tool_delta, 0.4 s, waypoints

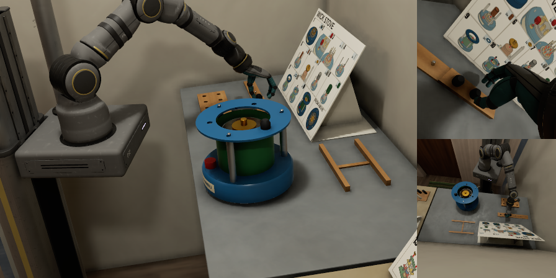R 99 681 1573, 0 100 0, 100 0 3, 34, tips 13 16 104, 20 63 105, 5 63 105. Base. Camera 734, -5 46 89, 99 10 0

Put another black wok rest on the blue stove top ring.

R500500526500500500491t500504500i500496500m500494500 B500500500
